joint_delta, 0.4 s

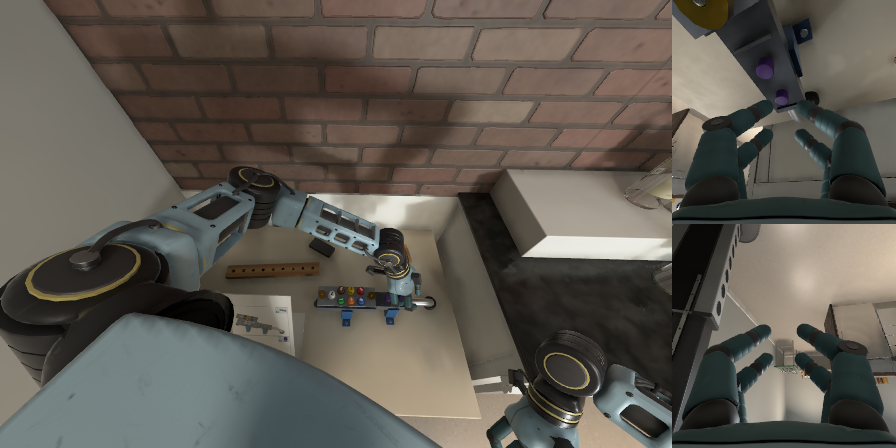R joints 58 66 -94 127 88 -100 136, 191 -269 1063, -61 -20 -76, 31 -95 0, 26, tips 18 -21 131, 19 21 131, -19 20 131, -19 -21 131. L joints 64 26 -102 90 -108 43 73, 424 -19 967, 5 -42 -90, 99 10 0, 23, tips 19 21 131, 19 -19 131, -19 -20 131, -19 21 131. Torso joints 924. Base. Camera 118 36 1616, 52 31 -80, 50 -86 0

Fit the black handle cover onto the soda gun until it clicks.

Rt500500500i500500500m500500500r500500500 L528519515546509533519502t500501500i500498500m500501500r500499500
